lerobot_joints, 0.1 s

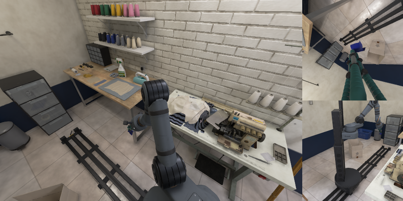R joints -39 24 33 136 118 35 -84, 542 316 898, 35 51 -79, -45 -65 -62, 4. Torso joints 752. Base. Camera 26 166 1596, 77 -2 -64, -2 -100 0
{"j1.pos": -38.7, "j2.pos": 23.9, "j3.pos": 32.6, "j4.pos": 136.0, "j5.pos": 117.8, "j6.pos": 35.0, "j7.pos": -83.6, "grip.pos": 3, "t1.pos": 751.7, "forward.pos": 0.0, "left.pos": 0.0, "turn_left.pos": 0.0}

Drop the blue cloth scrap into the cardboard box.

{"j1.pos": -38.6, "j2.pos": 23.9, "j3.pos": 32.7, "j4.pos": 136.0, "j5.pos": 117.6, "j6.pos": 35.2, "j7.pos": -83.7, "grip.pos": 0, "t1.pos": 751.7, "forward.pos": 37.7, "left.pos": 50.1, "turn_left.pos": 6.8}
